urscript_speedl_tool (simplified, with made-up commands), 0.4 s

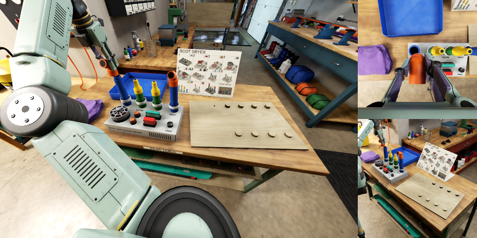R -304 208 535, 6 97 25, 98 -1 -19, 32. Base. Camera 517, 0 72 69, 100 0 0

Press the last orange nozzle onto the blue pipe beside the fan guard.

speedl(in_tool([-0.007, -0.017, 0.020, 0.00, 0.00, 0.00]), a=5)
rq_move(206)
set_base([0.000, 0.000, 0.000])
